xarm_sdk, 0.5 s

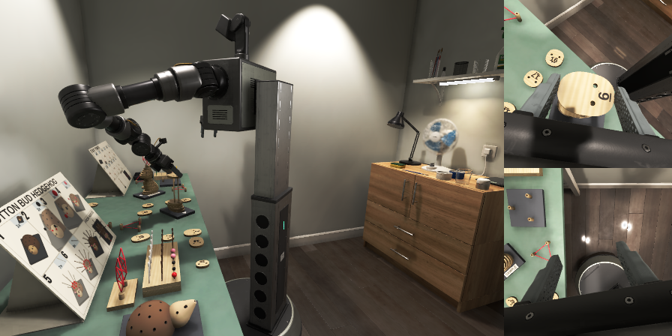R 442 -281 322, 22 -14 -97, -52 -86 0, 72. L 303 174 191, -13 -70 -71, -98 19 0, 71. Base. Camera -543 1042 480, 45 -87 -22, -89 -46 2
right.set_servo_cartesian([441.7, -280.6, 322.3, 179.8, -14.8, -31.2])
right.set_gripper_position(556)
left.set_servo_cartesian([302.8, 173.9, 190.6, 179.9, -45.1, -100.6])
left.set_gripper_position(548)
base.move(0.0, 0.0, 0.0)

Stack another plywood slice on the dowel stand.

right.set_servo_cartesian([442.7, -281.3, 321.6, 179.8, -14.7, -31.1])
left.set_servo_cartesian([303.6, 172.7, 147.2, 179.9, -45.1, -100.6])
left.set_gripper_position(471)
base.move(0.2, 0.0, 0.0)
